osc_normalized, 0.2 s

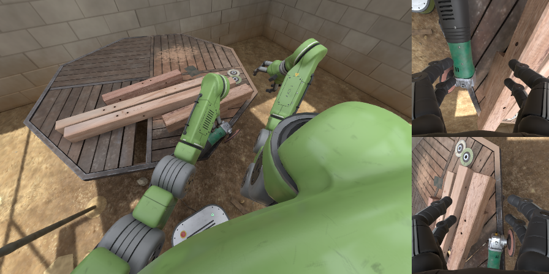R 483 -599 306, 61 -19 -77, -78 -33 -54, 88, tips 18 -53 147, 18 51 146, -18 51 147, -18 -51 147. L 478 -268 193, 25 -2 -97, 95 20 24, 87, tips 19 52 147, 18 -51 147, -18 -51 147, -18 51 147. Camera 92 -40 738, 47 -27 -84, -50 -87 0

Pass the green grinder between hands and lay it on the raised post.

[-0.016, -0.007, 0.005, 0.002, -0.014, 0.009, -0.39, 0.000, 0.000, 0.000, 0.000, 0.000, 0.000, 0.000, 0.000, 0.000, 0.000, 0.000, 0.000, -0.185, -0.117, -0.115, 0.075, 0.005, 0.079, -0.40, 0.000, 0.000, 0.000, 0.000, 0.000, 0.000, 0.000, 0.000, 0.000, 0.000, 0.000, 0.000]
